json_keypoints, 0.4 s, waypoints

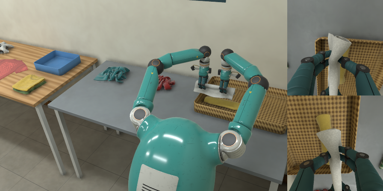R 594 -55 156, 0 1 -100, -100 1 0, 9, tips 0 -14 145, 12 12 146, -12 13 146. L 593 76 156, 0 1 -100, 100 0 0, 7, tips 0 12 144, 12 -13 146, -12 -13 146. Base. Camera -859 -433 1153, 69 46 -56, 49 -86 -10
{"right": {"points": [593.7, -55.7, 276.1, 608.0, -55.0, 156.0, 579.2, -54.8, 156.1], "thumb": [0.0, -13.5, 144.5], "index": [11.5, 12.0, 145.8], "middle": [-11.5, 12.8, 145.8]}, "left": {"points": [593.0, 74.7, 275.7, 607.2, 75.5, 155.7, 579.7, 75.5, 155.6], "thumb": [0.0, 11.6, 144.3], "index": [11.5, -13.2, 146.1], "middle": [-11.5, -12.7, 146.0]}, "base": [0.0, 0.0, 0.000]}

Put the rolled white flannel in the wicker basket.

{"right": {"points": [593.5, -55.3, 276.0, 603.4, -54.6, 156.0, 583.4, -54.5, 156.0], "thumb": [0.0, -6.6, 141.6], "index": [11.5, 8.4, 144.6], "middle": [-11.5, 9.0, 144.5]}, "left": {"points": [593.0, 75.4, 275.7, 603.3, 76.2, 155.7, 583.3, 76.2, 155.7], "thumb": [0.0, 5.8, 142.1], "index": [11.5, -7.3, 144.1], "middle": [-11.5, -8.9, 144.6]}, "base": [2.8, -17.5, 0.000]}
